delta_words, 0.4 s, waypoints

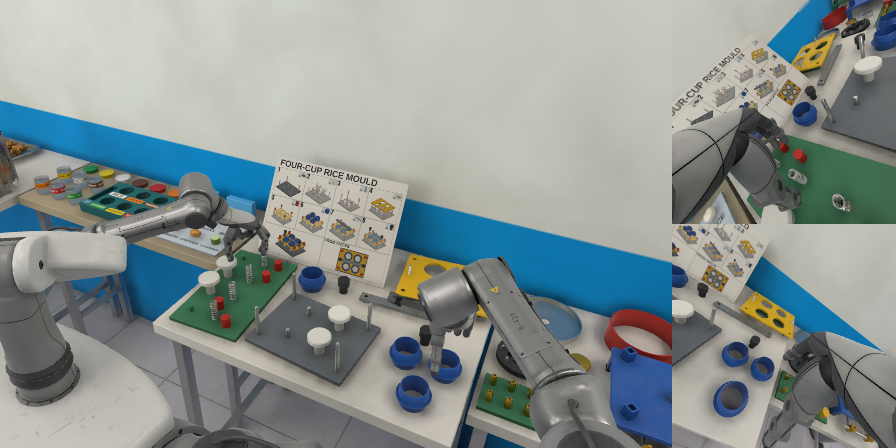R 225 703 704, 0 100 0, 51 0 86, 104, tips 9 -10 133, 25 112 135, 7 113 135, -11 113 131. L -220 770 1102, 0 100 0, -87 0 -49, 71, tips 12 -8 134, 26 -94 136, 7 -95 136, -11 -43 71. Base. Camera 893, 1 52 85, 100 -3 0

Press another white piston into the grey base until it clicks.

R right 0 tipaway 0 L left 69 down 25 away 46 tipaway 0 open 1t500500500i500500500m500499500r500500500 B500500500
